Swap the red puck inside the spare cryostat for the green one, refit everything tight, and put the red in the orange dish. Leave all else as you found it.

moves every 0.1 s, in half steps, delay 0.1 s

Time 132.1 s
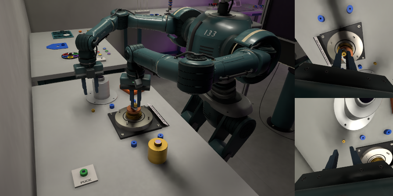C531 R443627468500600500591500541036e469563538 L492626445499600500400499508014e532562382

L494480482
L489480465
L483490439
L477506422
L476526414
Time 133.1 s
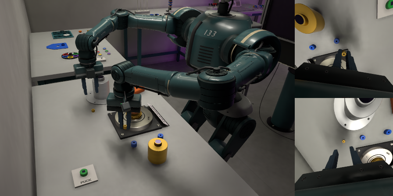C531 R443627468500600500591500541036e469563538 L483633414500600500400500508014e543567370

L483554439
L488550457
L492542475
L497530490e494508505
L500520498
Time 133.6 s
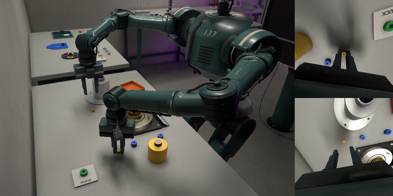C531 R443627468500600500591500541036e469563538 L478646400500600500400500508014e545574369

L500510500
hold
hold
L500500500
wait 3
L500500500500500500510
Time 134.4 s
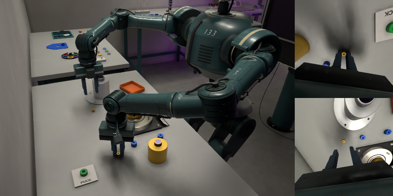C531 R443627468500600500591500541036e469563538 L478649400499600500400499508014e545574369

L500500500500500500508
hold
hold
hold
L500494502500502500500
L500486504500506500500
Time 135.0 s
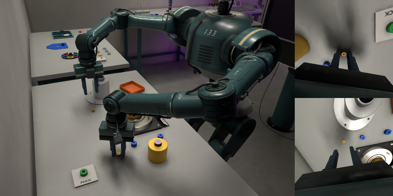C531 R443627468500600500591500541036e469563538 L478649400499600500400499508022e545574369

L501468512500524500500
L504452522500548498520
L509444537500572498500
L511444551500592500500
L513450561500600500500
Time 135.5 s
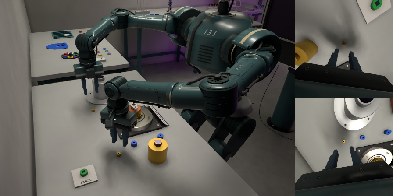C531 R443627468500600500591500541036e469563538 L480636408500600500418500557041e544569369

L514454565500604500500
L514454567502606500500
L514456567502606500500
L514462569500604500500e478476522
L515468573500606500500
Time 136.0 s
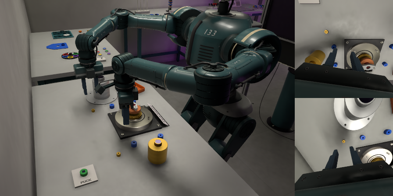C531 R443627468500600500591500541036e469563538 L484625424499600500492500600042e540565372

L517478575500604498500
L517486577500604500500
L517490575502598500500
L516492567502588500500
L510494549500566500500
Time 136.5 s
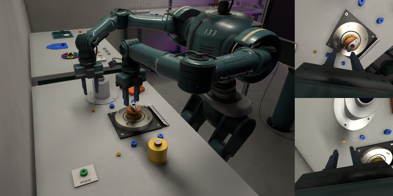C531 R443627468500600500591500541036e469563538 L488620444500600500576500565042e532562381

L507498532500544500500
L501500516500522500500
hold
L500500500
hold
hold
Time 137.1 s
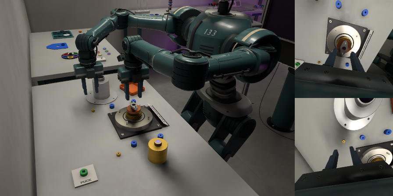C531 R443627468500600500591500541036e469563538 L490620450500600500591500541042e529562386

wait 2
L500512500
L500524500
L500538500
L500544500
L500534500
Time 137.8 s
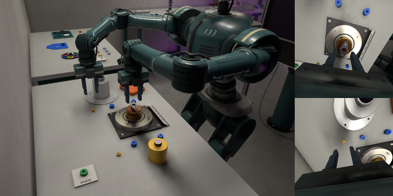C531 R443627468500600500591500541036e469563538 L490624450500600500591500541042e529564386

L500518500
hold
L500502502
L500500500502500500460
L500500500502500500460
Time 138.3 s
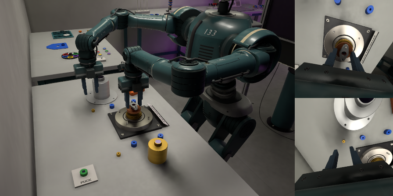C531 R443627468500600500591500541036e469563538 L490629450500600500591500541042e529567386

L500500500500500500461
hold
hold
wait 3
L500494500
L500488500
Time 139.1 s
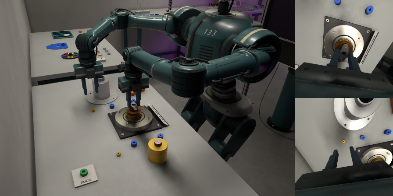C531 R443627468500600500591500541036e469563538 L490629450500600500591500541027e529567386

L500476500
L502470498
L511470485
L523474470
L542484448
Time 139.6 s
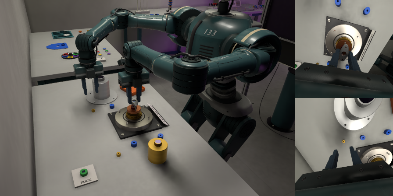C531 R443627468500600500591500541036e469563538 L491623449500600500591500541027e530564384

L558496429e562492432
L567504420e578494425
L571508415
L571510415
R502500500 L571514415
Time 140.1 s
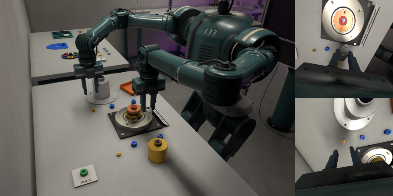C531 R443627468500600500591500541036e469563538 L506622430499600500591501541027e547562367

R514498495 L571514415
R529494489 L569514418
R556490479 L567518420
R580486471 L563526422
R593484466 L556544433
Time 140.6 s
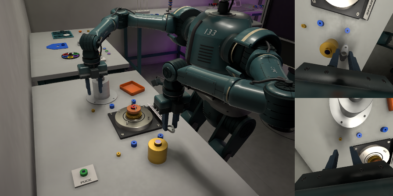C531 R450626465500600500591500541036e469562538 L524626407499600500591500541027e578566354

R599484463 L544562448
R601488461 L531572463
R599492463 L520572474
R593498466 L513560485e506508501
R582502469 L505544493e498504500
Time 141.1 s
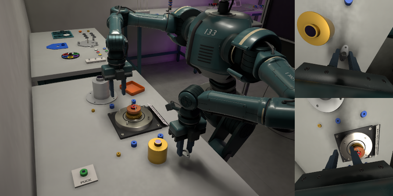C531 R476622455500600500591500541036e469559530 L535642394500600500591500541027e596572352

R556506479 L500524498500500500500
R533506489 L500512500
R516504495
hold
hold
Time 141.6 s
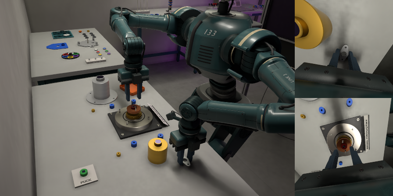C531 R490623450500600500591500541036e470559522 L536649394500600500591500541027e595573352

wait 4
L500502500
L500508500
L500500500
hold
hold
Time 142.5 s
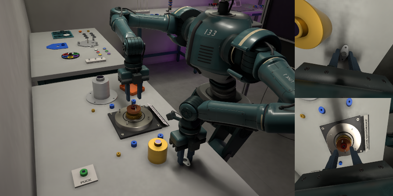C531 R490623450500600500591500541036e470559522 L536649393500600500591500541027e595573352

hold
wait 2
R500502500 L500500500500500500510
R500512500
R502526500 L500498500
R502538500 L498486500500496500500
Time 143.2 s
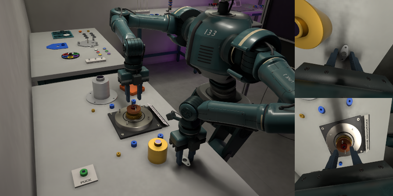C531 R490625450500600500591500541036e470560522 L536649394500600500591500541037e595573352

R500542500 L494470499500490500500
R500534500 L486442497500478500500
R500520500500500500463 L476418496500466502503
R500508500 L461418493502456502500
L443432489502452502500
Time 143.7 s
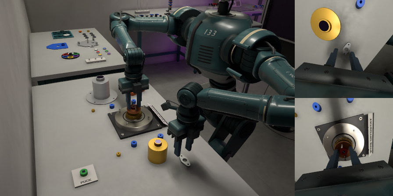C531 R490633450500600500591500541028e470564522 L532635393499600500581501558040e595570352

L418460485502450500500
L400484481502450500500e420488505
L390498478500450502500e413488512
L388502478500450504500
L388506478500450504500
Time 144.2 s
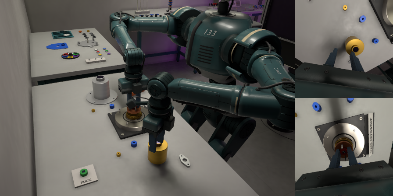C531 R490633450500600500591500541022e470565522 L504627388497600502542499591040e574566355

L387510476498452502500
L387516476498452502500
L387520476498450504500
L389522476498450504500
L391522476498452504500
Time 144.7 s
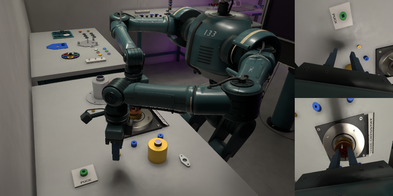C531 R490633450500600500591500541022e470565522 L474631382495600500496499600040e550569365

L400522479498456504500
L410520480498460504500
L436512486496472502500
L461508489496482502500
L483504493
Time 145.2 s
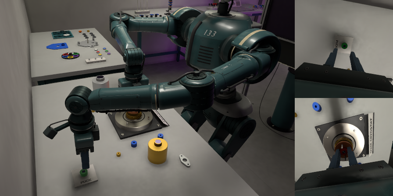C531 R490633450500600499591500541022e470564522 L454635378494600498465500594040e532573381

hold
hold
R502494500 L500502500500500500500
R502484500
R502468500 L500500500
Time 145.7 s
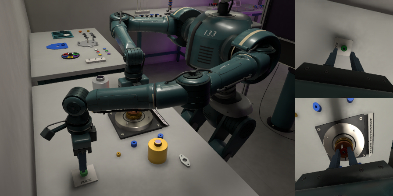C531 R490632450501600500591500541022e470564522 L453635378494600498465500594040e532573382

R498456502
R497454512
R498460526
R495476555
R493494581
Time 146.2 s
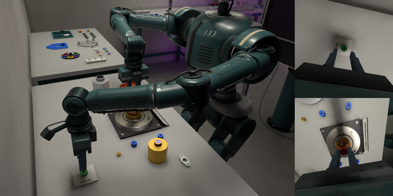C531 R490622454500600499591500541022e470559525 L453635378494600498465500594040e532573382

R491510599e501500596
R491520607e508500608
R491524607e516510609
R491526607e524520614
R492526609e536518613
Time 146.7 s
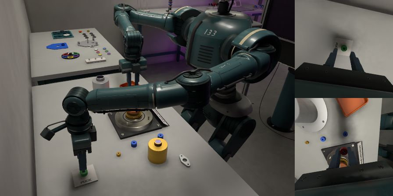C531 R488626484501600499591500541022e472561558 L453635378494600498465500594040e532573382

R492526609
R491526605
R491526607
R491524597
R493520585
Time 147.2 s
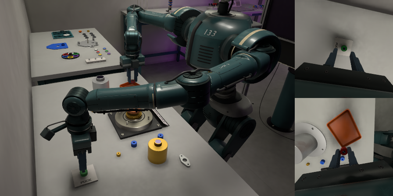C531 R486633510501600499591499541022e485566583 L453635378494600498465500594040e532573382

R495514561
R497508536
hold
R498500504
R500500500
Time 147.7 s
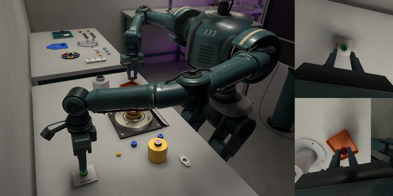C531 R485635522501600500591499541022e498568595 L453635378494600498465500594040e532573382

hold
R500500498500500502500
hold
hold
hold
R500510498
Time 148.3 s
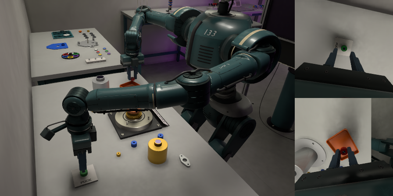C531 R485635522500600500591500541022e497568595 L453635378494600498465500594040e532573382

R497524494
R497540492
R499550492
R499546494e485504489
R500538498
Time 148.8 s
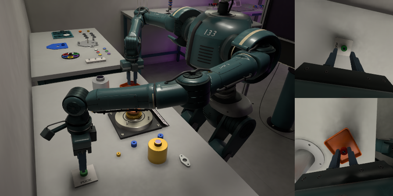C531 R485643520500600500591500541022e495570593 L453635378494600498465500594040e532573382

R500522500
R500512500 L502502500
hold
R500504500 L500502498
hold
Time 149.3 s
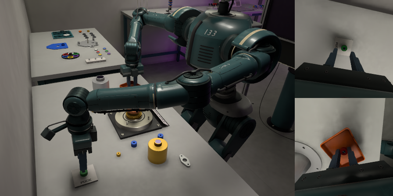C531 R485649520500600500591500541022e493571591 L453635378493600498465500594040e532573381

hold
hold
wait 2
L498512500
L496528502
L496544502
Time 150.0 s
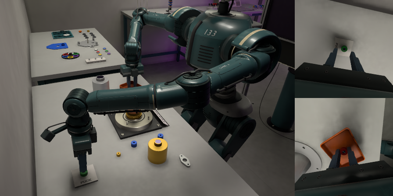C531 R485649520500600500591500541022e493571591 L453638378494600498465500594040e531574382

L498548500
L498538500
L498522500
hold
L500502500
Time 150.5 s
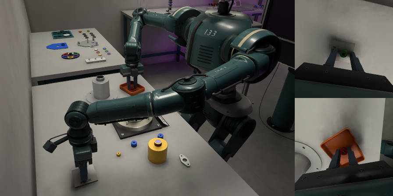C531 R485649520500600500591500541022e493571591 L453646378494600498465500594040e530579385

L500500500500500500460
hold
hold
hold
hold
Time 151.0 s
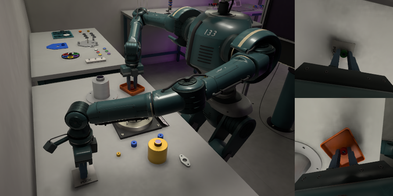C531 R485649520500600500591500541022e493571591 L453646378494600498465500594023e530579385

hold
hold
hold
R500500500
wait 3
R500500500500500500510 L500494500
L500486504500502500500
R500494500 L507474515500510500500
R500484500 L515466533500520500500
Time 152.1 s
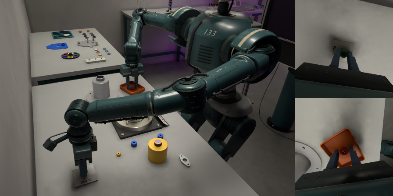C531 R485648520500600500591500541032e493571591 L453644378494600498466500594022e530578384

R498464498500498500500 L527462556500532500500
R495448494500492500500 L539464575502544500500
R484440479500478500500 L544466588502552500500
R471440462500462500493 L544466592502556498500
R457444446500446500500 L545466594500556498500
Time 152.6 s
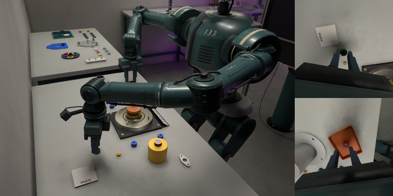C531 R482637517500600499586500551031e493568591 L462635397492600500503500600021e537572375

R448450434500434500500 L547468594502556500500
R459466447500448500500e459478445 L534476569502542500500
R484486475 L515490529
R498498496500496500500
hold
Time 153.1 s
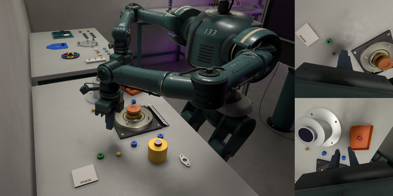C531 R473627506501600500560500580025e483563580 L470629413493600502536500593000e539568374

hold
R493494491500492500500 L497504492500512498540
R484488479500480500500 L492510483500528498500
R470484460500462500500 L483520465498550496500
R457484442500448500500 L478526452495568494500
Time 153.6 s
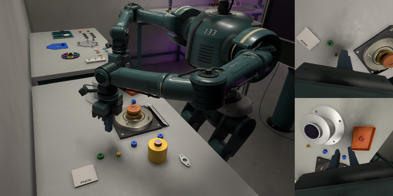C531 R471626503501600500551500586025e482562578 L469630410495600503549500587000e539569374

R445488429500438500500 L475528448495576494500
R441496425500432502500 L478528452496574496500
R443506425500430502500 L483520465496554498500
R445520427500430502500e475502420 L490510479498534500500
R448538432500432502500 L495504490498516500500
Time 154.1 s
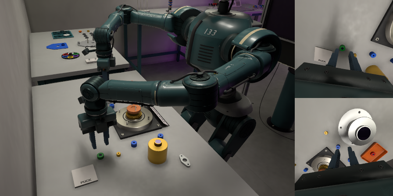C531 R456625483501600500493500600025e472562558 L463637399500600500589500545036e535572377

R450550438498432502500
R457556448498438500500
R464552457498448502500 L500500500
R477536470500464502500
R486520483500478502500
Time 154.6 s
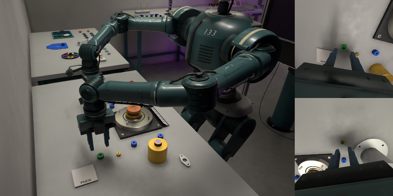C531 R445638469500600500442500581025e469568540 L463637398500600500591500541040e535573378

R493510495
R498504500
hold
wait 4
L500512500
L500528500
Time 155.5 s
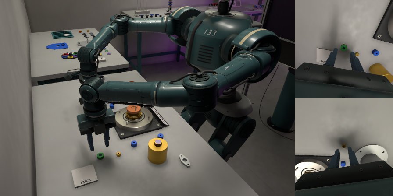C531 R443640468500600500437500577025e469569537 L463637398500600500591500541040e535573378

L502544500
L502548498
L500538498
L500522500
hold
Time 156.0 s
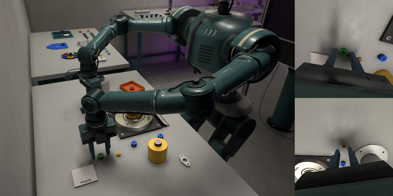C531 R443640468500600500437500577025e469569537 L463647398500600500591500541040e535578379

L500502500
hold
L500500500500500500460
hold
hold
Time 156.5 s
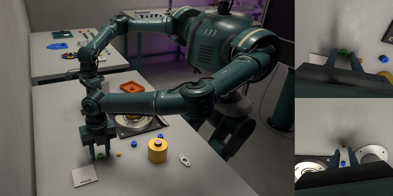C531 R443640468500600500437500577025e469569537 L463648398500600500591500541035e535578379

hold
hold
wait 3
L500492500
L503482506
L510468521
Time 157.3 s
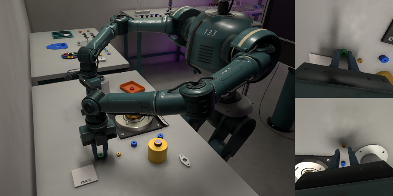C531 R443640468500600500437500577025e469569537 L463647398500600500591500541022e535577378

L517458539
L527450558
L537448573
L542444585
L542444587
